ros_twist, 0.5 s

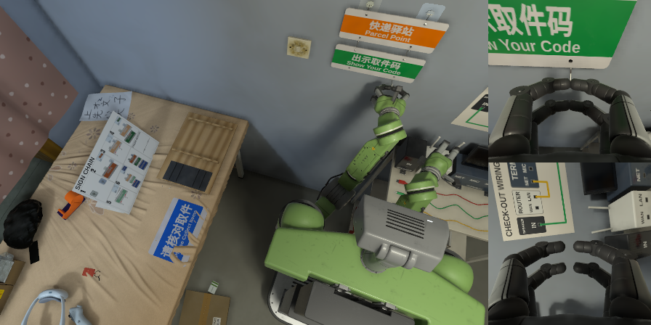R 534 -200 427, 90 -33 -30, -28 11 -95, 10, tips 18 -13 131, 18 13 130, -18 13 130, -18 -13 130. L 651 45 516, 94 5 -35, 5 -100 0, 0, tips 18 7 130, 18 -6 131, -18 -6 130, -18 6 130. Base. Camera -162 216 1416, 37 22 -90, 37 -93 -7

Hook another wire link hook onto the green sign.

right_twist: {linear: {x: 0.000, y: 0.000, z: 0.000}, angular: {x: 0.00, y: 0.00, z: 0.00}}
right_gripper: {position: 0.010}
right_thumb: {thumb_x: 0.000, thumb_y: 0.000, thumb_z: 0.000}
right_index: {index_x: 0.000, index_y: 0.000, index_z: 0.000}
right_middle: {middle_x: 0.000, middle_y: 0.000, middle_z: 0.000}
right_ring: {ring_x: 0.000, ring_y: 0.000, ring_z: 0.000}
left_twist: {linear: {x: 0.006, y: 0.000, z: -0.009}, angular: {x: 0.01, y: -0.32, z: 0.01}}
left_gripper: {position: 0.000}
left_thumb: {thumb_x: 0.000, thumb_y: 0.000, thumb_z: 0.000}
left_index: {index_x: 0.000, index_y: 0.000, index_z: 0.000}
left_middle: {middle_x: 0.000, middle_y: 0.000, middle_z: 0.000}
left_ring: {ring_x: 0.000, ring_y: 0.000, ring_z: 0.000}
cmd_vel: {linear: {x: 0.000, y: 0.000}, angular: {z: 0.000}}
